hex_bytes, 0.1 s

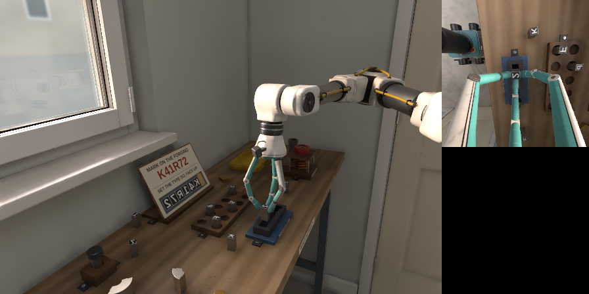R 108 418 709, -6 99 -10, -47 6 88, 12, tips 0 -16 199, 14 9 199, -5 3 198. Base. Camera 499, -1 32 95, 100 4 0

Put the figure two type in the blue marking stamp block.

800800800800800800FFF800800800800800800800800800800800800
